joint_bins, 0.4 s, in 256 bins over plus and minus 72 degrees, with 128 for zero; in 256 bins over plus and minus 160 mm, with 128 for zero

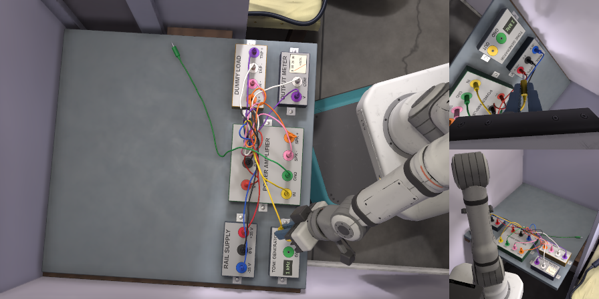R joints -29 7 143 91 -15 -2, 449 149 183, 55 1 -84, 75 44 50, 11. Torso joints 507. Base. Camera 551 51 1427, -2 -9 -100, -96 27 -1

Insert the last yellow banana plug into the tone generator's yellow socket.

106 140 127 131 99 110 0 128 128 128 128
